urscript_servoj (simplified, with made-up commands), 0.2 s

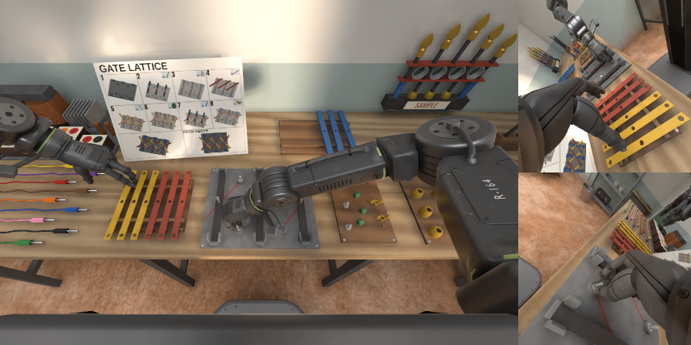R joints 78 24 -113 112 63 -32 9, 345 58 35, -1 0 -100, 0 100 0, 2, tips 12 31 104, 20 46 106, 6 45 106, -8 34 53, -18 33 48. L joints 102 81 -116 98 128 -68 -86, 414 362 148, 0 0 -100, 0 100 0, 81, tips 13 11 103, 20 -89 104, 5 -90 105, -8 -33 56, -18 -33 50. Torso joints 738. Base. Head 0 55. Camera 126 2 597, 57 0 -82, 0 -100 0
right: servoj([1.3642, 0.4124, -1.9782, 1.9613, 1.0932, -0.5656, 0.1554])
right: rq_move(250)
right: set_thumb([0.012, 0.031, 0.104])
right: set_index([0.020, 0.046, 0.106])
right: set_middle([0.006, 0.045, 0.106])
right: set_ring([-0.008, 0.034, 0.053])
right: set_little([-0.018, 0.033, 0.048])
left: servoj([1.7737, 1.4127, -2.0257, 1.7075, 2.2357, -1.1915, -1.5001])
left: rq_move(0)
left: set_thumb([0.013, 0.011, 0.103])
left: set_index([0.020, -0.089, 0.104])
left: set_middle([0.005, -0.090, 0.105])
left: set_ring([-0.008, -0.033, 0.056])
left: set_little([-0.018, -0.033, 0.050])
set_torso([0.738])
set_base([0.000, 0.000, 0.0000])
set_head([0.0001, 0.9587])

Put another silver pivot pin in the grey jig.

right: servoj([1.3581, 0.4112, -1.9809, 1.9552, 1.0891, -0.5621, 0.1530])
right: rq_move(244)
right: set_thumb([0.013, 0.030, 0.104])
right: set_index([0.020, 0.048, 0.106])
right: set_middle([0.005, 0.046, 0.105])
left: set_thumb([0.013, 0.010, 0.103])
left: set_ring([-0.008, -0.033, 0.057])
set_base([0.000, 0.000, 0.0002])
